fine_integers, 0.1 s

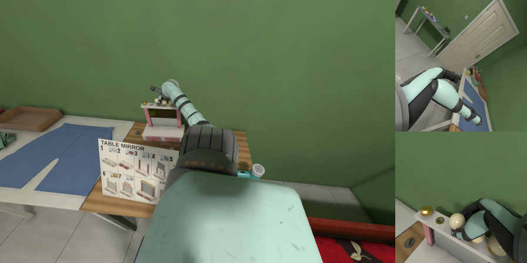R 375 -745 256, 52 12 -85, 19 -98 -3, 15, tips 10 24 104, 18 52 105, 4 51 104. L 407 108 362, 48 -88 1, -84 -46 29, 81, tips 13 10 103, 18 -89 104, 3 -89 105. Base. Head -80 45. Camera 29 -82 722, 9 -70 -71, -98 -17 5
37509,-74466,25602,-29341,-2719,-8363,1464,1013,2400,10446,1782,5153,10479,422,5095,10425,40684,10830,36198,16120,-6531,13658,8060,1267,1028,10332,1784,-8898,10428,341,-8946,10526,0,0,0,-13963,7771

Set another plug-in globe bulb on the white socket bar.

37468,-74489,25300,-29339,-2714,-8363,48,1145,3498,10149,1714,4249,10177,372,4880,10320,40696,10827,36192,16124,-6529,13654,8060,1267,1025,10334,1784,-8896,10429,341,-8945,10527,-13,16,-3,-13946,7774
